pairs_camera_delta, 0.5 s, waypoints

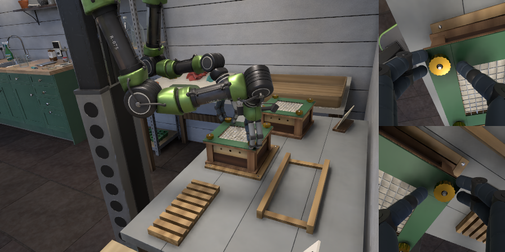R 211 51 928, 10 91 41, 8 40 -91, 37, tips 0 -27 145, 12 27 147, -12 27 147. L 160 -31 1127, 11 91 40, 62 25 -74, 37, tips 0 28 145, 12 -26 146, -12 -26 146. Base. Camera 565, -10 -91 -40

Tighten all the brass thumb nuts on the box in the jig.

R: position x=-1 y=+1 z=+0 rotation rx=-0.4 ry=+0.6 rz=+0.0 grip=-13 thumb thumb_x=+0 thumb_y=+9 thumb_z=-1 index index_x=+0 index_y=-9 index_z=-1 middle middle_x=+0 middle_y=-9 middle_z=-1 | L: position x=-1 y=+1 z=+1 rotation rx=+0.1 ry=+0.4 rz=+0.2 grip=-31 thumb thumb_x=+0 thumb_y=-12 thumb_z=-1 index index_x=+0 index_y=+11 index_z=-1 middle middle_x=+0 middle_y=+11 middle_z=-1 | base forward=+0 left=+0 turn_left=+0.0
